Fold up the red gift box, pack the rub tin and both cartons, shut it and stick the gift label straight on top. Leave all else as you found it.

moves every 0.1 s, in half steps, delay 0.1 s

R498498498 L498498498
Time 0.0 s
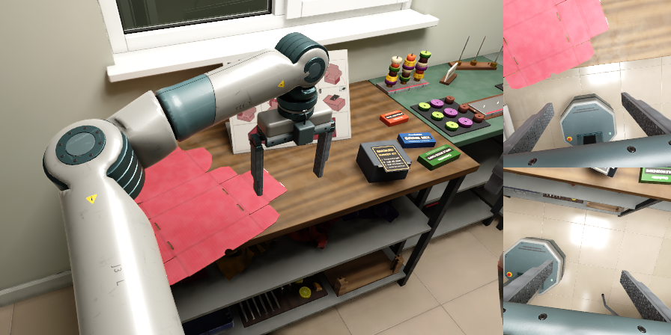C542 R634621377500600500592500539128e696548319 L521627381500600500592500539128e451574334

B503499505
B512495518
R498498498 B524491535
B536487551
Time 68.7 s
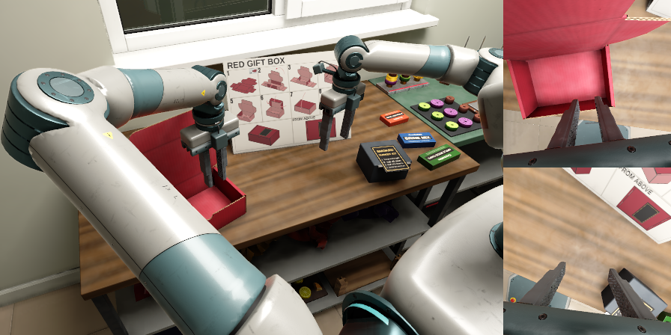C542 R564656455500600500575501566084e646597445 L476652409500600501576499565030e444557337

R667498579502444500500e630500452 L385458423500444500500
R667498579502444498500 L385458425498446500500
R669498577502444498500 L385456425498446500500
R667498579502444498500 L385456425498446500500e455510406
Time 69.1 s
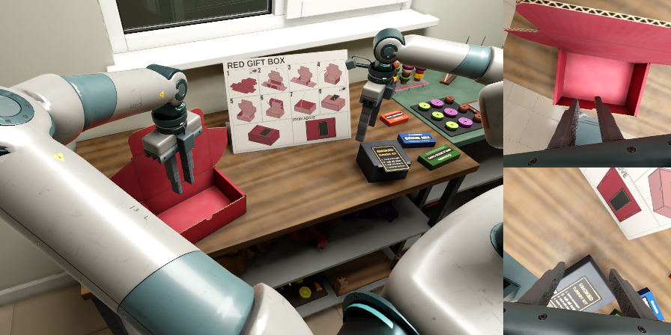C542 R590656468499600500552501585084e667597438 L458646398500600501553499585030e435554320

R667498577500444498500 L383458423500446500500
R667500577500444498500 L385458425500446502500
R665508577502444498500 L393456432500446502500e468518421
R663522574502446500500 L404452443498446502500e477516436
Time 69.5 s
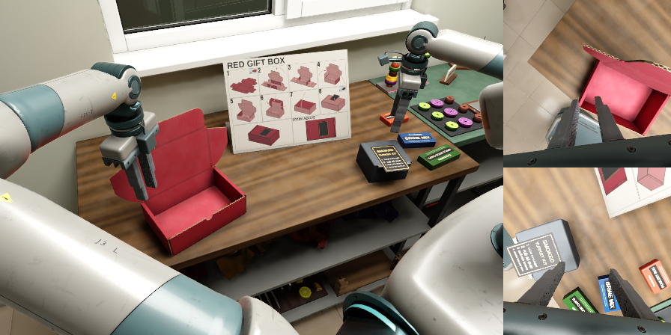C542 R616656480500600499524501597084e682598429 L440639386500600501527499596030e428555305

R651554571502450500500 L421448458498446500500e485508455
R634580562502456500500 L434444471500446500500
R593572543502468498500 L445442482500446500500
R553546522 L451440488500446500500
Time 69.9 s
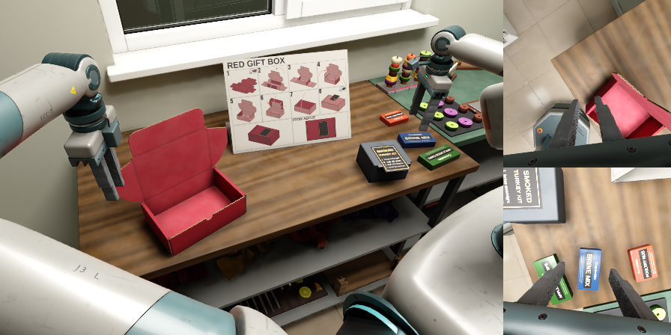C542 R639665491499600499498501600084e690600423 L428631380500600500498500600030e425556295

L453438490500446500500
L453438490500446500500
L453440490500446500500
L455438491500446502500e508488507
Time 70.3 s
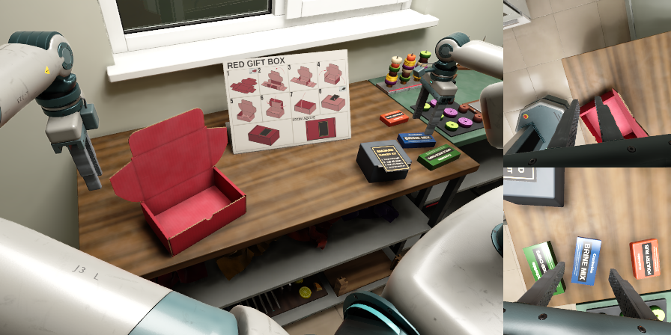C542 R644669493500600500493500600084e692601422 L420622379501600500469500595030e426553293

L455440491500446502500e505492508
L459442491500448500500
L468456494500462500500
hold
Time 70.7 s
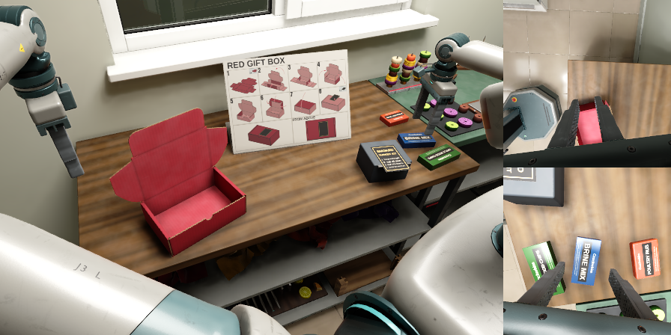C542 R644669493500600500493500600084e692601422 L414614378500600500446500584030e427551293

hold
hold
hold
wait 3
R498496498 L500500496
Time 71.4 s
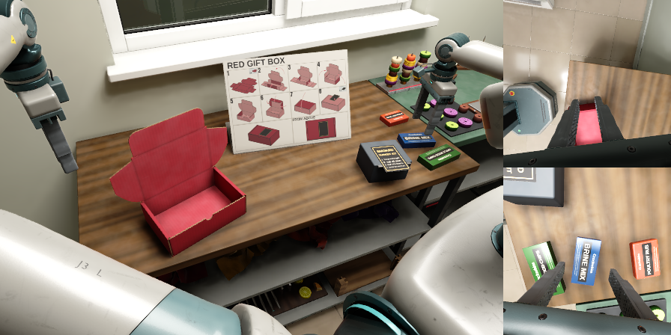C542 R643669493500600500493500600084e692601422 L412611378500600500438500578030e428550294

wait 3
R498528496
R497560492
R497590492500502500500
R497594492
